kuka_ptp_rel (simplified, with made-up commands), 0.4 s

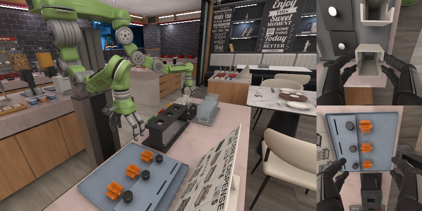R joints 9 -19 77 54 121 146 -67, 480 -256 234, 0 0 -100, -100 0 0, 107, tips 19 -62 146, 18 61 147, -18 61 147, -18 -62 147. L joints 53 27 27 35 34 -108 -19, 405 631 110, 0 0 -100, -100 1 0, 54, tips 18 35 146, 18 -35 146, -18 -35 146, -18 35 146. Torso joints 798. Base. Camera 863 -608 559, -50 77 -39, 85 53 -3

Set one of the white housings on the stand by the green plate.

R: PTP_REL {A1 -0.03, A2 0.16, A3 -0.28, A4 0.01, A5 0.13, A6 -0.18, A7 0.17}
R: GRIP(106.7)
L: PTP_REL {A1 -2.53, A2 -8.57, A3 16.73, A4 5.57, A5 12.06, A6 -21.11, A7 14.58}
L: GRIP(38.9)
L: SET_thumb({thumb_x 0.0, thumb_y 2.3, thumb_z 0.1})
L: SET_index({index_x 0.0, index_y -2.1, index_z 1.1})
L: SET_middle({middle_x 0.0, middle_y -2.1, middle_z 1.1})
L: SET_ring({ring_x 0.0, ring_y 3.3, ring_z 1.2})
SET_torso({t1 0.8})
